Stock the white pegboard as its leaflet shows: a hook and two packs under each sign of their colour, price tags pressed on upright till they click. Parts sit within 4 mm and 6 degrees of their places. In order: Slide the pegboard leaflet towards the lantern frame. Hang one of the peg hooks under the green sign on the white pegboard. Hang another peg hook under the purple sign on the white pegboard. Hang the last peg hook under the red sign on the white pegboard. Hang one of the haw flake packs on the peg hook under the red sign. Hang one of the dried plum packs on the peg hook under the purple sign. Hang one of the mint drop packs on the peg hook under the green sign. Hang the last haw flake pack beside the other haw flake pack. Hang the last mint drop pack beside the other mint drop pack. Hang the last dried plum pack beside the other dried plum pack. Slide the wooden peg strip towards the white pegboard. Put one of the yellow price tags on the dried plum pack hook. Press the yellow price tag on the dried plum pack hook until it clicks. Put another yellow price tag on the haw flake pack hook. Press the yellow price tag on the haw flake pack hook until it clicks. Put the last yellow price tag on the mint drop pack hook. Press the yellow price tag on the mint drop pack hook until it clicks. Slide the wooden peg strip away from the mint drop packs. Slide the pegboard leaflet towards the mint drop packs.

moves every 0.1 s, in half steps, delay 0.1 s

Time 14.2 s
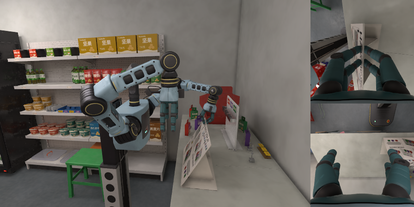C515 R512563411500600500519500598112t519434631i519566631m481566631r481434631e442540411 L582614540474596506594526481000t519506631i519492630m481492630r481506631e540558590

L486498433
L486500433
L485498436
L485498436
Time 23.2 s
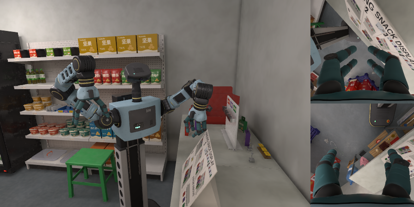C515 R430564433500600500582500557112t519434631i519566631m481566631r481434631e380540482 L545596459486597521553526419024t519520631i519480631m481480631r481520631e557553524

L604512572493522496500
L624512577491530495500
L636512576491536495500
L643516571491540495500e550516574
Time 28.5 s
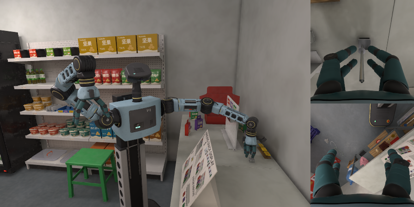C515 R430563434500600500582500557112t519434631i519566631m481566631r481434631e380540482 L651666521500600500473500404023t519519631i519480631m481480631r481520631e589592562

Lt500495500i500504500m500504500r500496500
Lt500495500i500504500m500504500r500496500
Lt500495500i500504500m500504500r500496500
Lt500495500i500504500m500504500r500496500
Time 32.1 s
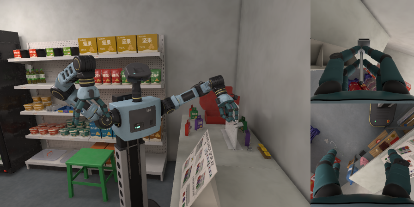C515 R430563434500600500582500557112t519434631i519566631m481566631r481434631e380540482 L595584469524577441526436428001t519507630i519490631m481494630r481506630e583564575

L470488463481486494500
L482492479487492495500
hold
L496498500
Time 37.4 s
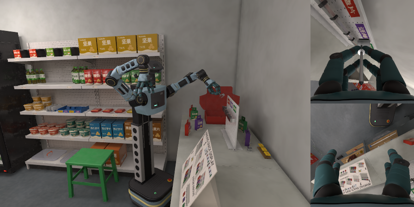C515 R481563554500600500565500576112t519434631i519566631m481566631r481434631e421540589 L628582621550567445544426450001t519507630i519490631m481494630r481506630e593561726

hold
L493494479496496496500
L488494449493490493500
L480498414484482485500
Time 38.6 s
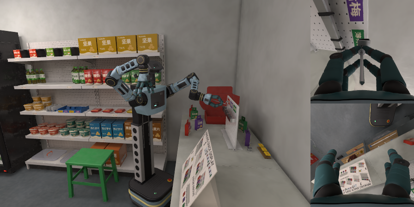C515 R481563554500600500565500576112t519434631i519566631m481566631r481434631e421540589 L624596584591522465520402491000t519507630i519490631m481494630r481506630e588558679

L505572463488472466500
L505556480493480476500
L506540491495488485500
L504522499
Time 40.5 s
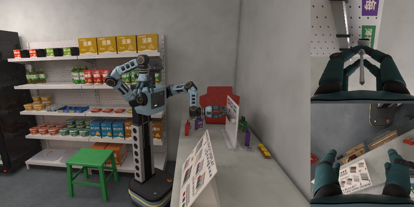C515 R481563554500600500565500576112t519434631i519566631m481566631r481434631e421540589 L625610577598500480500400500000t519507630i519490631m481494630r481506630e579575657

L504506504
L509514503501498499500
L513522504
L513522504501498496500
L509514503
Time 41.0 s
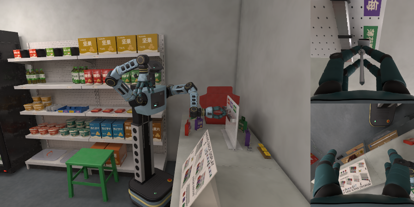C515 R481563554500600500565500576112t519434631i519566631m481566631r481434631e421540589 L626611577598500481500400500000t519507630i519490631m481494630r481506630e579577656

hold
L500500503500500500500
hold
hold
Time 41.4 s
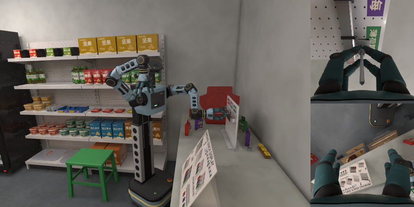C515 R481563554500600500565500576112t519434631i519566631m481566631r481434631e421540589 L628614577598498482498400499000t519507630i519490631m481494630r481506630e579579655

hold
L500500503497500500500
L499502504
L499506504497500500500
L499508504
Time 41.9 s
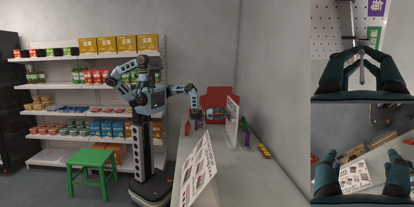C515 R481563554500600500565500576112t519434631i519566631m481566631r481434631e421540589 L628614577598498482498400500000t519507630i519490631m481494630r481506630e579579655

L500510503
L500512503
L503510503
L504508504
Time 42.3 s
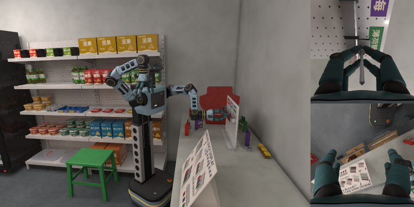C515 R481563554500600500565500576112t519434631i519566631m481566631r481434631e421540589 L628616577598498482498400500000t519507630i519490631m481494630r481506630e579580655

L504508504
L501510504
L500518503
L497524503
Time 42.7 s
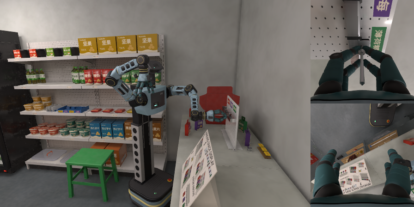C515 R481563554500600500565500576112t519434631i519566631m481566631r481434631e421540589 L629618577598498482498400500000t519507630i519490631m481494630r481506630e579582655

L497530503
L497528503
L499520504
hold
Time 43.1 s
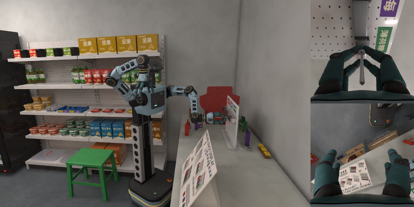C515 R481563554500600500565500576112t519434631i519566631m481566631r481434631e421540589 L628623577598498482498400500000t519507630i519490631m481494630r481506630e578585654

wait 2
Lt500497499i500506498m500504498r500496498
Lt500499499i500502499m500501499r500499499
Lt500501500i500499500m500499500r500501500
Lt500503500i500497500m500497500r500503500
Lt500505500i500495500m500495500r500505500
Lt500512501i500488500m500488501r500511501
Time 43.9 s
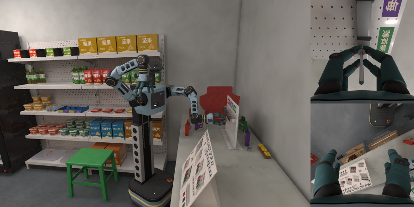C515 R481563554500600500565500576112t519434631i519566631m481566631r481434631e421540589 L628624577598498482498400500004t519509630i519489631m481493630r481508630e578586654

Li500490500m500489501r500511501
Lt500507500i500495500
Lm500495500
Lt500501500
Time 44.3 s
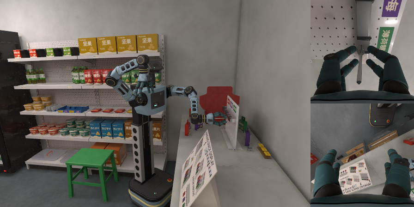C515 R481563554500600500565500576112t519434631i519566631m481566631r481434631e421540589 L628624577598498482498400500025t519520631i519479631m481482631r481518631e578586654

hold
hold
L473498508
L441498512
L400498520e483478489
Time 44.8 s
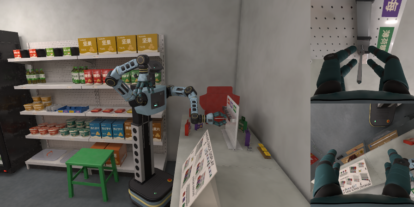C515 R481563554500600500565500576112t519434631i519566631m481566631r481434631e421540589 L628624578598498482498400500025t519521631i519479631m481479631r481520631e578585654

L375498526499498504500
L370496533498490523500
L383494537498482545500e486466495
L412492543497474564500e500462508
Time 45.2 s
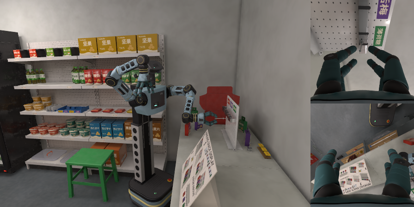C515 R481563554500600500565500576112t519434631i519566631m481566631r481434631e421540589 L609624581598502482502400501025t519521631i519479631m481479631r481520631e576581652

L440492545494472572500e512454522
L464492546491474572500e523456534
L478494543490478568500
L488494538488482558500
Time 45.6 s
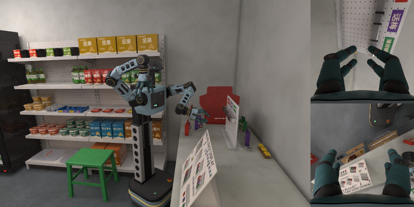C515 R481563554500600500565500576112t519434631i519566631m481566631r481434631e421540589 L597624588594534494534406505025t519521631i519480631m481479631r481520631e577574656

L492496531490484548500
L498498523492488534500
L499498516496492524500
L499498510
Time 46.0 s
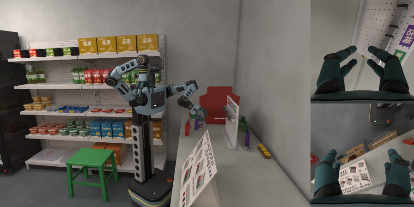C515 R481563554500600500565500576112t519434631i519566631m481566631r481434631e421540589 L595624594577564500563424515025t519521631i519480631m481479631r481520631e583572662

hold
hold
hold
B499500501
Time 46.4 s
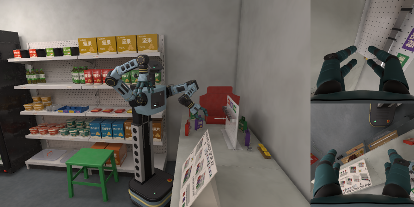C515 R481563554500600500565500576112t519434631i519566631m481566631r481434631e421540589 L594624595573568501567428517025t519521631i519480631m481479631r481520631e584572663

B495497509
B487492524
B478486542
B470481556
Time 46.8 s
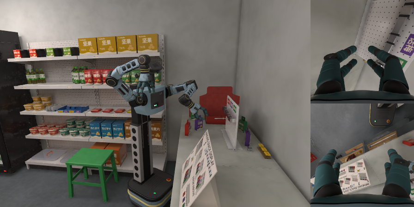C515 R484564555499600500561500579112t519434631i519566631m481566631r481434631e420540587 L595624600573568504566428520025t519521631i519480631m481479631r481520631e582572667

L494496505 B465478565
B463476570
B464476570
B467478564
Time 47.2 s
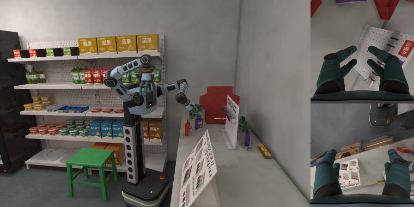C515 R487563559500600500545500589112t519434631i519566631m481566631r481434631e420540580 L588623625571568518561427532025t519521631i519480631m481479631r481520631e566572686

B472482553
B480488538
B489494521
hold
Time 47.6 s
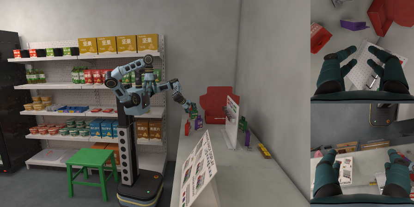C515 R490563562500600500533500595112t519434631i519566631m481566631r481434631e422540572 L582623641568568527556427540025t519521631i519480631m481479631r481520631e549572700

hold
hold
hold
hold
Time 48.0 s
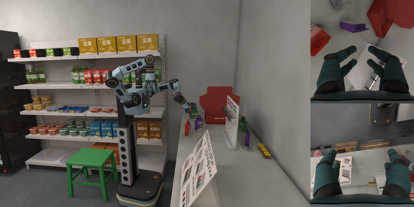C515 R492564562499600500532500595112t519434631i519566631m481566631r481434631e423540572 L583624641568568528556428540025t519521631i519480631m481479631r481520631e547572702

hold
hold
hold
hold
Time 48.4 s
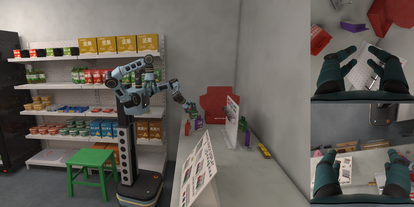C515 R491563562500600500532500595112t519434631i519566631m481566631r481434631e422540572 L582623641568568528556427540025t519521631i519480631m481479631r481520631e547572702

hold
hold
L498502514496494511500
L500506529488488523500
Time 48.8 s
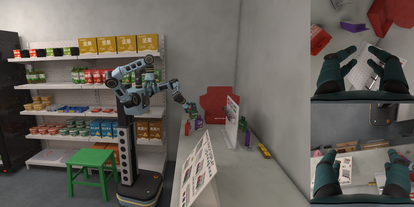C515 R491563562500600500532500595112t519434631i519566631m481566631r481434631e422540572 L582624641568568528556427540025t519521631i519480631m481479631r481520631e547572702

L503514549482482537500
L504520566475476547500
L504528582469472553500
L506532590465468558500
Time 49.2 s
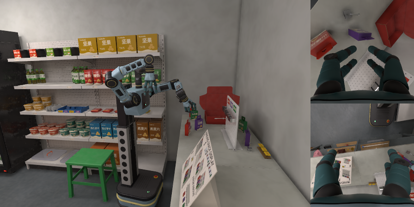C515 R491563562500600500532500595112t519434631i519566631m481566631r481434631e422540572 L582627649549583526565445553025t519521631i519480631m481479631r481520631e550574709

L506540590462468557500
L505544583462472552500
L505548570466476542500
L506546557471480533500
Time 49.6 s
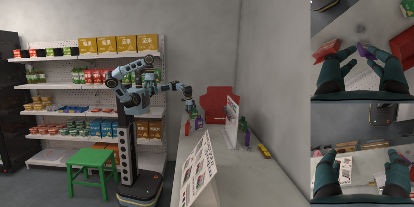C515 R491563562500600500532500595112t519434631i519566631m481566631r481434631e422540572 L583634663516598512566480573025t519521631i519480631m481479631r481520631e553581728

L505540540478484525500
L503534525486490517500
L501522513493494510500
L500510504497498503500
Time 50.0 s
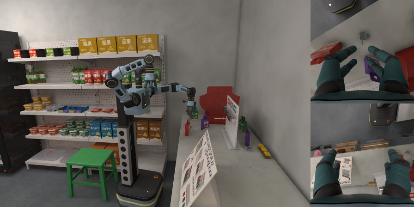C515 R491563562500600500532500595112t519434631i519566631m481566631r481434631e422540572 L583641669501600501560499580025t519521631i519480631m481479631r481520631e552587738

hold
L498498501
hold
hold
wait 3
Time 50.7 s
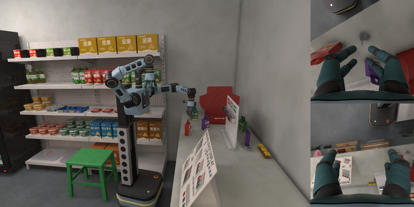C515 R491563562500600500532500595112t519434631i519566631m481566631r481434631e422540572 L584641669500600500560500580025t519521631i519480631m481479631r481520631e552588739

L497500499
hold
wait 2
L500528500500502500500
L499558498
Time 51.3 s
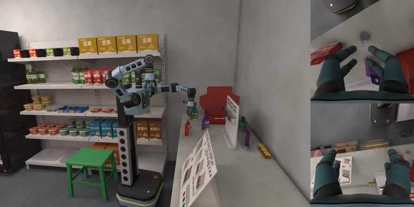C515 R491563562500600500532500595112t519434631i519566631m481566631r481434631e422540572 L583642669500600500560500580025t519521631i519480631m481479631r481520631e552588739

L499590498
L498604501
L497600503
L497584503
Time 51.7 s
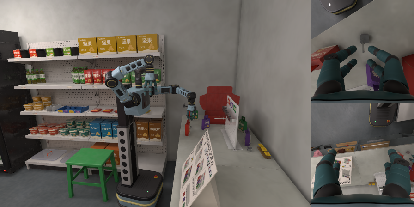C515 R491563562500600500532500595112t519434631i519566631m481566631r481434631e422540572 L584654668500600500561500579025t519521631i519480631m481479631r481520631e552593738

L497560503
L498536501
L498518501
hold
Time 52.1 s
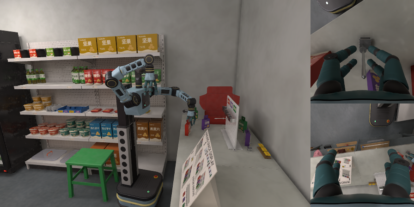C515 R491563562500600500532500595112t519434631i519566631m481566631r481434631e422540572 L583666669500600500561500579025t519521631i519480631m481479631r481520631e552598737

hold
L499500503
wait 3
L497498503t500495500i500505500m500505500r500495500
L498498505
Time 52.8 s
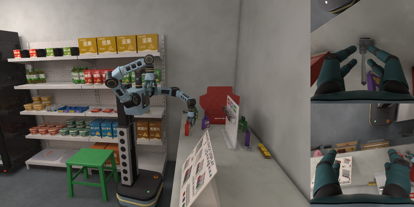C515 R491563562500600500532500595112t519434631i519566631m481566631r481434631e422540572 L584667669500600500561500579025t519521631i519480631m481479631r481520631e552598737

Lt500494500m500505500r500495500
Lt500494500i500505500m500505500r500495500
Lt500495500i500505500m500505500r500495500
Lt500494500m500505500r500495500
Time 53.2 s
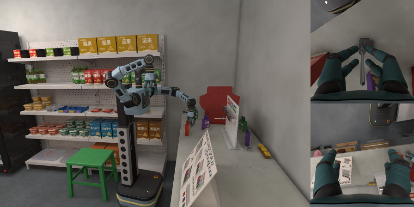C515 R491563562500600500532500595112t519434631i519566631m481566631r481434631e422540572 L584667669500600500561500579013t519514631i519485631m481485631r481515631e552598737

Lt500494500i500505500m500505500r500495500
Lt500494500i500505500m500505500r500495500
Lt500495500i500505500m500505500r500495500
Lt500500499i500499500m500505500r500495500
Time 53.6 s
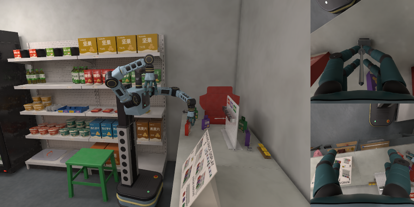C515 R491563562500600500532500595112t519434631i519566631m481566631r481434631e422540572 L584667669500600500561500579003t519508632i519489631m481490631r481509631e552598737

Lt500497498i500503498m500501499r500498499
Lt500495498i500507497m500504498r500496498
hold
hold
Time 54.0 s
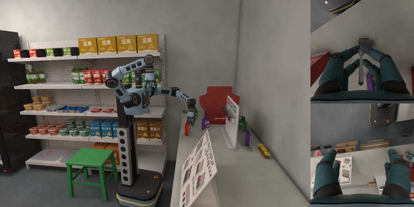C515 R491563562500600500532500595112t519434631i519566631m481566631r481434631e422540572 L584667669500600500561500579002t519507631i519489631m481493631r481506631e552598737

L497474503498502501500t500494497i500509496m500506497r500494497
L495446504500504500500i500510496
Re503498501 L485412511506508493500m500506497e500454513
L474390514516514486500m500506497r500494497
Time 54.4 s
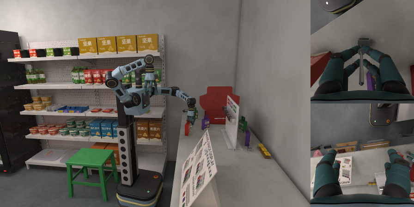C515 R491563562500600500532500595112t519434631i519566631m481566631r481434631e422540572 L583664669500600500561500579000t519506631i519490631m481493630r481506630e552597738

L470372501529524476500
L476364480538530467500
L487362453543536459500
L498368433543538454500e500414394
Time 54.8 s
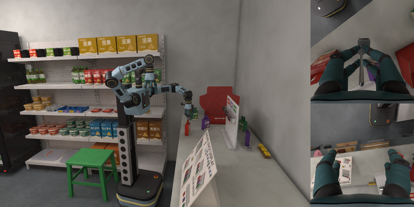C515 R491563563500600500532500595112t519434631i519566631m481566631r481434631e422540572 L580644670513599511569483570000t519506631i519490631m481493630r481506630e552586737

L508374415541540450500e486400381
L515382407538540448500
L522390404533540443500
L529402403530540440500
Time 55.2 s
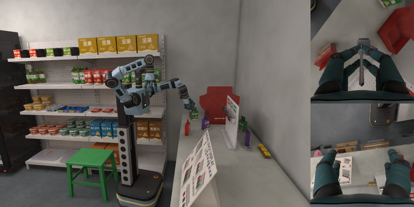C515 R491564562500600500532500595112t519434631i519566631m481566631r481434631e422540572 L581622657543586527573449546000t519506631i519490631m481493630r481506630e550571719

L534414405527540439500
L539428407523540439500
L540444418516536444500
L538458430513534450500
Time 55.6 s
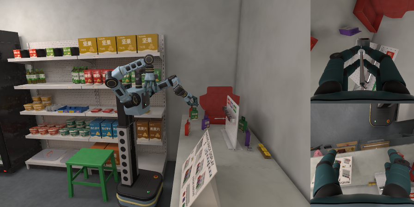C515 R491563562500600500532500595112t519434631i519566631m481566631r481434631e422540572 L588607641575561526558421520000t519506631i519490631m481493630r481506630e544563703

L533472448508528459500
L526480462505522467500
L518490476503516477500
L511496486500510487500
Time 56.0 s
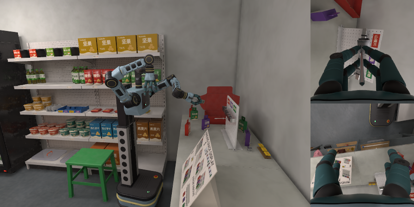C515 R491563562500600500532500595112t519434631i519566631m481566631r481434631e422540572 L594600630591539516538408506000t519506631i519490631m481493630r481506630e541562696

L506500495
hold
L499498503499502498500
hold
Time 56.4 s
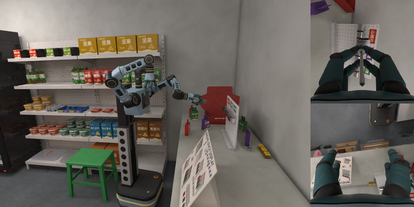C515 R491563562500600500532500595112t519434631i519566631m481566631r481434631e422540572 L596600627594533512533406504000t519506631i519490631m481493630r481506630e541562695

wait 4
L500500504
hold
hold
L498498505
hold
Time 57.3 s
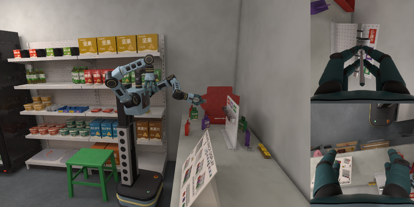C515 R491563562500600500532500595112t519434631i519566631m481566631r481434631e422540572 L596600628594533511532405504000t519506631i519490631m481493630r481506630e541562696

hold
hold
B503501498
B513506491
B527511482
